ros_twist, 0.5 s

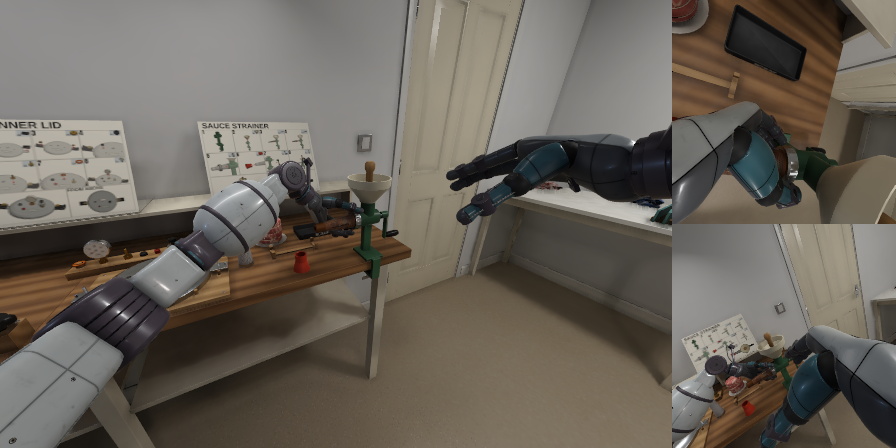R 607 -233 1169, 40 73 -55, 91 -38 16, 119, tips 21 -13 152, 30 130 154, 6 130 155. L 944 -106 988, -10 -96 -27, -48 -19 86, 73, tips 21 -9 153, 30 -103 154, 5 -103 154. Base. Head -4 23. Camera 271 -6 1264, 92 -6 -39, -7 -100 0

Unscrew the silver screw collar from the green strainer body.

right_twist: {linear: {x: 0.000, y: 0.000, z: 0.000}, angular: {x: 0.00, y: 0.00, z: 0.00}}
right_gripper: {position: 0.119}
right_thumb: {thumb_x: 0.000, thumb_y: 0.000, thumb_z: 0.000}
right_index: {index_x: 0.000, index_y: 0.000, index_z: 0.000}
right_middle: {middle_x: 0.000, middle_y: 0.000, middle_z: 0.000}
left_twist: {linear: {x: -0.004, y: -0.002, z: 0.006}, angular: {x: 0.51, y: -1.36, z: 0.00}}
left_gripper: {position: 0.071}
left_thumb: {thumb_x: 0.000, thumb_y: -0.004, thumb_z: 0.000}
left_index: {index_x: 0.000, index_y: 0.000, index_z: 0.000}
left_middle: {middle_x: 0.000, middle_y: 0.000, middle_z: 0.000}
cmd_vel: {linear: {x: 0.000, y: 0.000}, angular: {z: 0.000}}
head: {pan: 0.00, tilt: 0.00}
